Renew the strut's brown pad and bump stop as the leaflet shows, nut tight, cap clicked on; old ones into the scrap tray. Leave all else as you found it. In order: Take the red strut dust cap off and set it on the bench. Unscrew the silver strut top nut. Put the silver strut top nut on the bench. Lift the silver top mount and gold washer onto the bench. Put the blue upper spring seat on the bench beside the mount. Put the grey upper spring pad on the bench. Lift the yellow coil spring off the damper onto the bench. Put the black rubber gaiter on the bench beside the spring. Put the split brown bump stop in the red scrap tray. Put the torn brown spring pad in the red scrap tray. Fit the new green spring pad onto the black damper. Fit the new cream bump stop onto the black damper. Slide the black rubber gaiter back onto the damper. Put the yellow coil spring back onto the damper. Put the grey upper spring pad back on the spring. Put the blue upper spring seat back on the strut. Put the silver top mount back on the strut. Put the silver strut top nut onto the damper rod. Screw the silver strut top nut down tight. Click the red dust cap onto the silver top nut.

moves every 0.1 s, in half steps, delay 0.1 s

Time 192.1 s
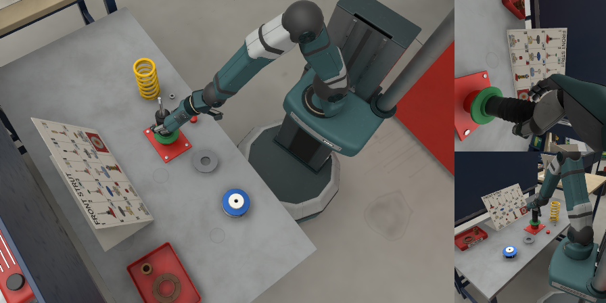C567 R462799401452577542435500424068t515505624i521588626m504588625e553684410

R547454460500490500500
R531436472500492500500
R510418490498498500500
R496402503498504498500
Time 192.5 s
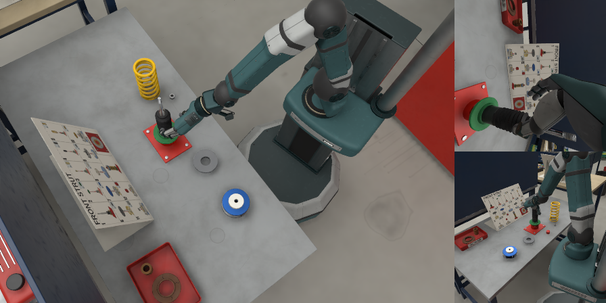C567 R470788394449576539439500420068t515505624i521588626m504588625e565678410

R483398518495510497500t500488500i500512500m500513500
R471404530491516494500t500483498i500514499m500518500
R457428543488524492500t500485498i500512499m500516500
R447456555484528491500i500507499
